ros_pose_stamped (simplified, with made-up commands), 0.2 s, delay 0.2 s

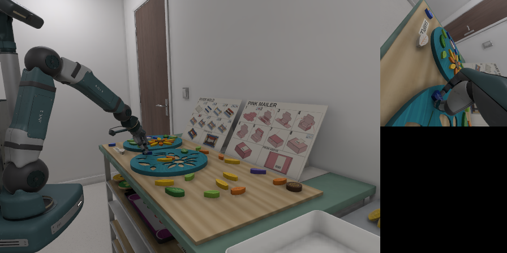R 333 448 46, 36 -4 -93, 8 100 -1, 5, tips 16 32 124, 16 60 125, 7 44 67. Base. Camera 551 -696 362, -1 98 -17, 100 0 -3
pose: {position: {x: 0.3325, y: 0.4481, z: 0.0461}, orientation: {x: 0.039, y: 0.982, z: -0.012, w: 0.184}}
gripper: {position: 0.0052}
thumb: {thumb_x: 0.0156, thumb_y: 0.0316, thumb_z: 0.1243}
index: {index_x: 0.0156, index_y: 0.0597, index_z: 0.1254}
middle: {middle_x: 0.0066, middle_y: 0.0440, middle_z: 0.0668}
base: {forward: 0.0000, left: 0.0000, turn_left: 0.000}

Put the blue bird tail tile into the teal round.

pose: {position: {x: 0.3325, y: 0.4482, z: 0.0493}, orientation: {x: 0.039, y: 0.982, z: -0.012, w: 0.184}}
gripper: {position: 0.0058}
thumb: {thumb_x: 0.0156, thumb_y: 0.0301, thumb_z: 0.1243}
index: {index_x: 0.0156, index_y: 0.0602, index_z: 0.1254}
middle: {middle_x: 0.0065, middle_y: 0.0439, middle_z: 0.0671}
